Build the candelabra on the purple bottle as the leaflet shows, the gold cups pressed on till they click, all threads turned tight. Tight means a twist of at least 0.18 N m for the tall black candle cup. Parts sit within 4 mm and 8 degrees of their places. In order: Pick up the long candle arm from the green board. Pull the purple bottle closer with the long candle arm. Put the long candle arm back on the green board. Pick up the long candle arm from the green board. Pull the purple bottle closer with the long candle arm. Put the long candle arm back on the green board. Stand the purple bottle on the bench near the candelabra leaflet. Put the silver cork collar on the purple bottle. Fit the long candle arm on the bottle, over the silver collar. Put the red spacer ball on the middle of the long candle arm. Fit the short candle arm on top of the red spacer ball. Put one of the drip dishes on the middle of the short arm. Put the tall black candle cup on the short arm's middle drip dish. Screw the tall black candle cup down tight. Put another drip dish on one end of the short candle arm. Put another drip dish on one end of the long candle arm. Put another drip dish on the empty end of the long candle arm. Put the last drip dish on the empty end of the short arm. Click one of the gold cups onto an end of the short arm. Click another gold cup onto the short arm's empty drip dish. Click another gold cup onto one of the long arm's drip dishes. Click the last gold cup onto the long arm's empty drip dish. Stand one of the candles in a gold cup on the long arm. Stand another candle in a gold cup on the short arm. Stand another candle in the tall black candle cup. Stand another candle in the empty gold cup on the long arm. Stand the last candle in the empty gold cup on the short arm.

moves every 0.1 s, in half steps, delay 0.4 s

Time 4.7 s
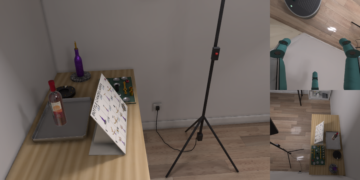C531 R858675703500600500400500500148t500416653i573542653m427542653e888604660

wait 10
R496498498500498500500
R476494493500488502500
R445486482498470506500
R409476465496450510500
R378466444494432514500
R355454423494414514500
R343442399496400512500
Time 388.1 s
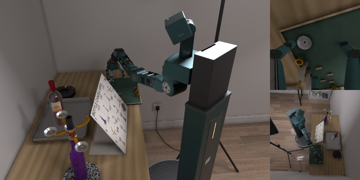C531 R457710640500600499577499436126t500429653i562536653m438536653e506670575

R498506504
hold
R500502500500502502500
hold
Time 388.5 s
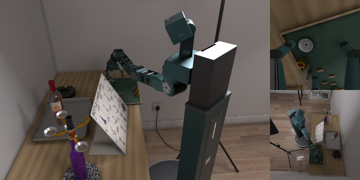C531 R456712641501600500576500435126t500429653i562536653m438536653e505667576

hold
R498512502
R498526502500498498500
R498530502
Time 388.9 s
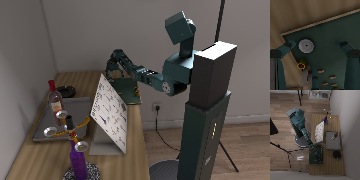C531 R456712642500600500576500435126t500429653i562536653m438536653e505667576

R498522500
R500512500
hold
hold
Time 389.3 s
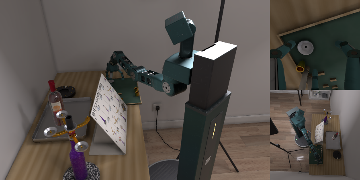C531 R456716642501600500576499435126t500429653i562536653m438536653e505667576

Rt500504500i498499500m502499500
Rt500509500i493496500m507496500
Rt500512500i490494500m510494500
Ri490494500m510494500
Ri490494500m510494500
Rt500503500i490494500m510494500
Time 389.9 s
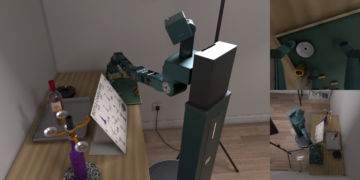C531 R456718642501600500576500435125t500430653i562536653m439535653e505668576

Rt500504500i490494500m510494500
Rt500507500i490494500m510494500
Rt500508500i491495500m509495500
Rt500509500i496497500m504497500
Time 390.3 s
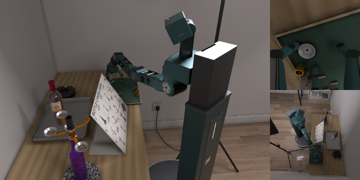C531 R456718642501600500576500435099t500441653i550529653m450529653e505668576

Rt500512500i496498500m503498500
Rt500502499i496498499m504498499
Rt500504499i491495498m509495498
Rt500501500i499500500m501500500
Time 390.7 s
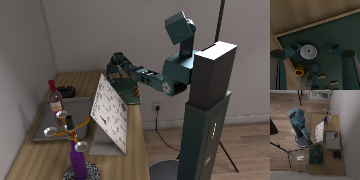C531 R456718642501600500576500435076t500449653i538522653m462522653e505668576

Rt500505500i498499500m502499500
Ri504502501m496502501
Rt500502500
hold
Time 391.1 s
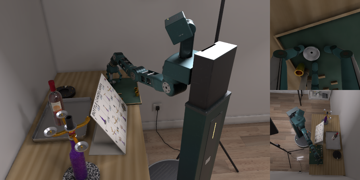C531 R456718642501600500576500435062t500456652i532519652m468519652e505668576

hold
hold
R498502498t500501500i498499500m502499500
R498502496500502502500t500504499i494497498m506496498
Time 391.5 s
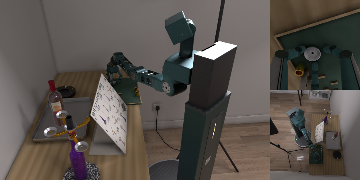C531 R456718642501600500576500435061t500461652i533519652m467519652e505668576

R498502496t500502500i498499500m502499500
Rt500504500i496498500m504498500
Rt500504501m503498501
Rt500504500i496498500
Rt500505500i496498500m504498500
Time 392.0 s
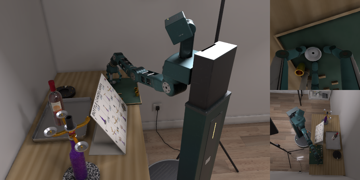C531 R455718641500600500576500435056t500463652i531518652m469518652e505669576

Rt500505500i496498500m504497500
Rt500500501i499500500m502499500
Rt500503499i496498499m504497498
Rt500506497i492495497m509495496
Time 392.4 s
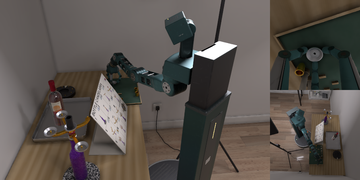C531 R455719641500600500576500435048t500467652i528516652m472516653e505669575

Rt500507497
hold
hold
R500498500
R500492500e500494500
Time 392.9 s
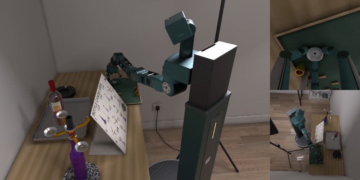C531 R455718641500600500576500435045t500469653i526515652m474515652e505669575

R500484500e500486500
R500476500e500476500
R500468498e500468500
R500462498e500460500
R500454500e500454500
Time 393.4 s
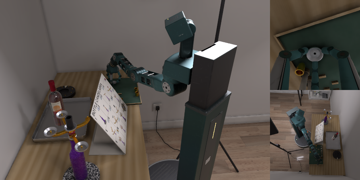C531 R455718641500600500576500435044t500469652i526515652m474515652e505669575

R500448500e500452500
R500440500e500450502
R500446500e500452500
R500452500e500454500
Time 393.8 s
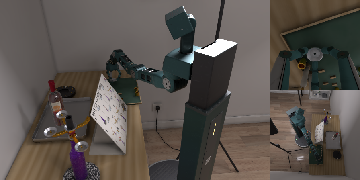C531 R455712641500600500576500435044t500469652i526515652m474515652e505663575

R500456500e500454500
R500456500e500454500
R500454500e500454500
R500458500e500456500
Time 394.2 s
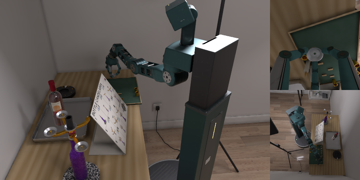C531 R455700641500600500576500435044t500469652i526515652m474515652e505652575

R500456500e500458500
R500460500e500460500
R500460500e500460500
R500458500e500458500
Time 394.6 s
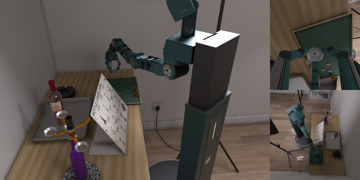C531 R455691641500600500576500435044t500469652i526515652m474515652e505643575

R500460500e500460500
R500462500e500462500
R500466500e500464500
R500462500e500464500
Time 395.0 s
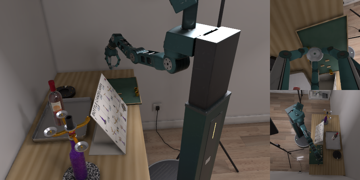C531 R455682641500600500576500435044t500469652i526515652m474515652e505634575

R500464500e500464500
R500462500e500464500
R500466498e500466500
R500464500i492495497m507496498e500464500
